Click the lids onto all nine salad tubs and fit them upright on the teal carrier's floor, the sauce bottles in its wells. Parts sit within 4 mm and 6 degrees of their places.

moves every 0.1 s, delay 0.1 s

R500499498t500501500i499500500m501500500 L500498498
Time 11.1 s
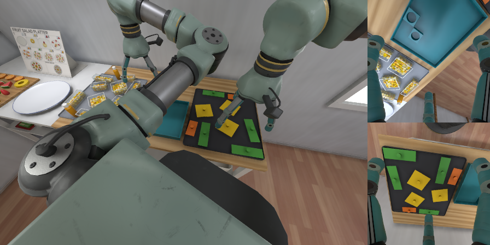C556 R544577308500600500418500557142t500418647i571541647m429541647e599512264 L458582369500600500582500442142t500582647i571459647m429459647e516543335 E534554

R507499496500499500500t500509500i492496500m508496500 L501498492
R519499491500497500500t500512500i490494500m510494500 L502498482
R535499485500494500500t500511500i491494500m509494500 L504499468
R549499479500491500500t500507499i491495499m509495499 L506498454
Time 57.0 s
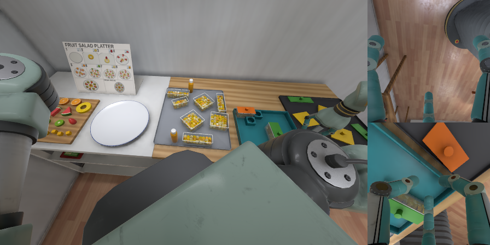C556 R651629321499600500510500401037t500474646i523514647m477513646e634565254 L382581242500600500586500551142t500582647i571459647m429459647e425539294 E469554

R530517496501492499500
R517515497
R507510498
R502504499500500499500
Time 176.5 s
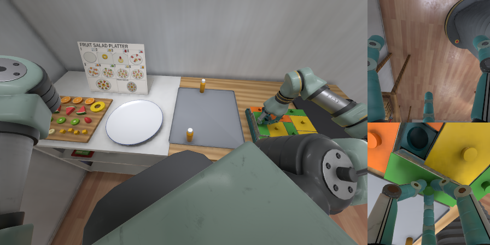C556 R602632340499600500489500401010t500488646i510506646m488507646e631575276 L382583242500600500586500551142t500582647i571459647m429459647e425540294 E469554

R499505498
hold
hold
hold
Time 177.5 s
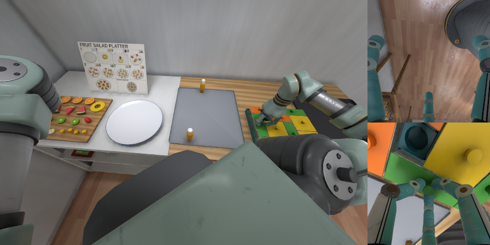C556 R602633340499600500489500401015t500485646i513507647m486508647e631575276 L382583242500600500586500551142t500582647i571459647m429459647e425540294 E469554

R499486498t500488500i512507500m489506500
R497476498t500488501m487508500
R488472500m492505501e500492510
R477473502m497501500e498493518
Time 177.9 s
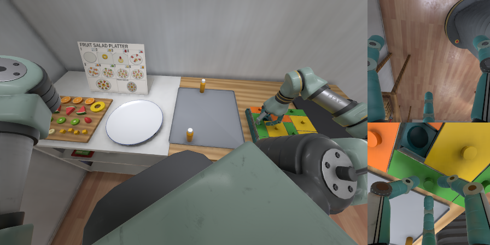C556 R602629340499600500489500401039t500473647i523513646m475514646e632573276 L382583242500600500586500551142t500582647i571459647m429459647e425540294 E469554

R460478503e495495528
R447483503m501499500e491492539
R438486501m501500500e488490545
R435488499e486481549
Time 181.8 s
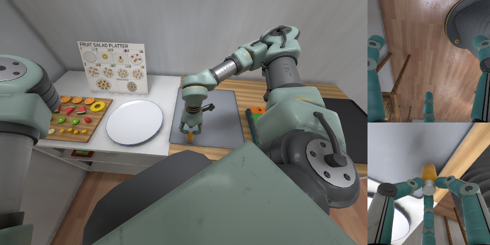C556 R509626325500600500489500401023t500482647i517510646m482510647e572546348 L383583242500600500586500551142t500582647i571459647m429459647e426540293 E469554

Rt500503500i496498500m504498500
Rt500504498i496498498m505497498
Rt500512494i486492492m515491492
Rt500519489i477487484m523486484
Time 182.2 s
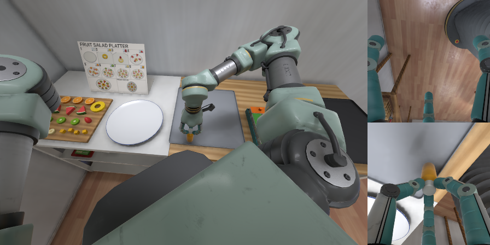C556 R509626325500600500489500401018t500485647i515509646m484509647e572547348 L383583242500600500586500551142t500582647i571459647m429459647e426540294 E469554

Rt500521488i475485483m526485482
R500496499t500518490i478487486m523487485
R501486499t500514493i483490490m518489489
R504475501
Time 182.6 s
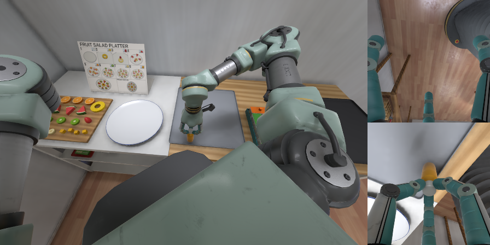C556 R510625325500600500489500401017t500485646i514508646m485509646e573546348 L383583242500600500586500551142t500582647i571459647m429459647e426540293 E469554

R515470506
R530473511t500515492i482489489m520489488
R546478517t500517491i479488487m522487486
R557483521t500519489i477487484m524486483
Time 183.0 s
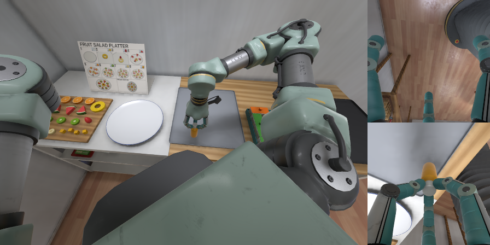C556 R516616328500600500489500401017t500485646i514508646m485509646e580542345 L383583242500600500586500551142t500582647i571459647m429459647e426540293 E469554

R563487523t500520488i476486483m526485482
R564488523t500520489i476486484
R565489521
R564489520
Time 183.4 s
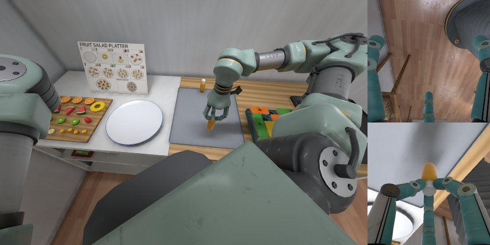C556 R537612336499600500489500401016t500486646i514508646m485509646e604545330 L383582242500600500586500551142t500582647i571459647m429459647e425540293 E469554

R565489519
R566489519
R567489517e527530456
R568489516500500499500e521527461
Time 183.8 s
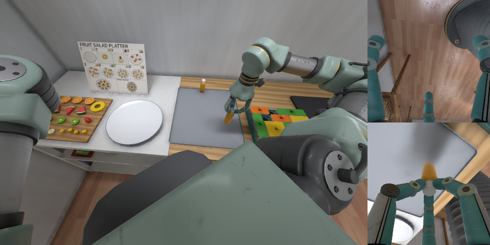C556 R560609343499600500489499401016t500486646i514508646m485509646e621555311 L383583242500600500586500551142t500582647i571459647m429459647e425540294 E469554

R567489514
R568489513
R568489512
R568489511
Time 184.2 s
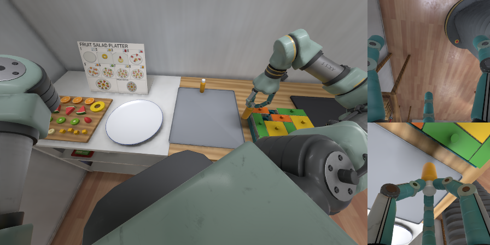C556 R587605348498600499489499401016t500486646i514508646m485509646e629564294 L382582242500600500586500551142t500582647i571459647m429459647e425540294 E469554

R568492510
R565496508500500499500
R555502506
R542509504
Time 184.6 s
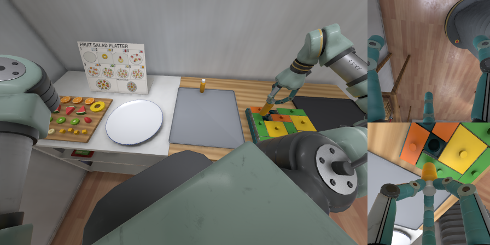C556 R609604351498600499489499401016t500486646i514508646m485509646e631562287 L382582242500600500586500551142t500582647i571459647m429459647e425540294 E469554

R526514502
R513516500
R504511499
hold
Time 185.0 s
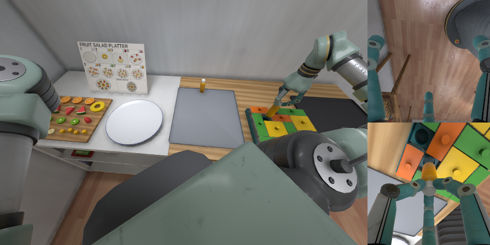C556 R616609352499600499489499401016t500486646i514508646m485509646e632562285 L382582242500600500586500551142t500582647i571459647m429459647e425540294 E469554

hold
hold
R500504498
R500510498501501500500
R499516498e499510499
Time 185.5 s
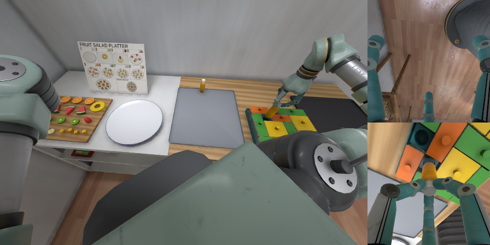C556 R616611352499600499489499401016t500486646i514508646m485509646e632563284 L382582242500600500586500551142t500582647i571459647m429459647e425540294 E469554

R499518499e499510499
R500519499e498511501
R500519498
R500518498
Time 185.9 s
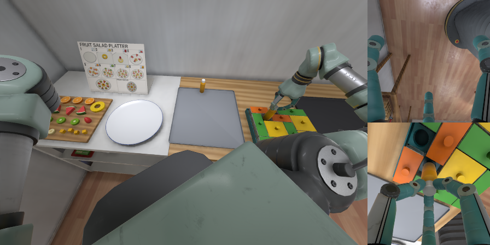C556 R616618352499600500488500401016t500486646i514508646m485509646e631567283 L382583242500600500586500551142t500582647i571459647m429459647e425540294 E469554

R499518498
R499515499
R500511499
R500505499i476487484
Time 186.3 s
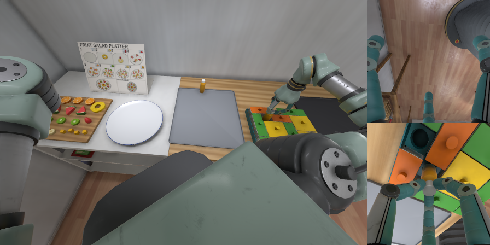C556 R616625352499600500488500401016t500486646i514508646m485509646e631569283 L382583242500600500586500551142t500582647i571459647m429459647e425540294 E469554

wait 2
R500498498t500515492i481490489m520488487
R500497498t500505498i493496497m507496497
Rt500499500i501500500m499500500
Rt500498500i502501500m499501500
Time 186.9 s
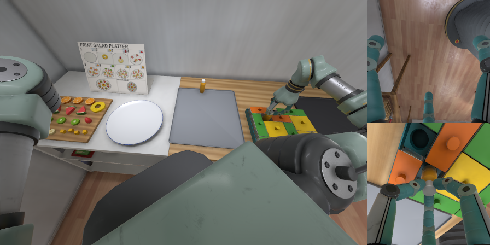C556 R616626352499600500488500401018t500485646i515509646m484509647e631569283 L382583242500600500586500551142t500582647i571459647m429459647e425540294 E469554

Rt500497500i502501500m498501500
R499496499t500497500i503502500m497502500
R499487499t500489500i509505500m491505500
R497477500i508504500m493504500
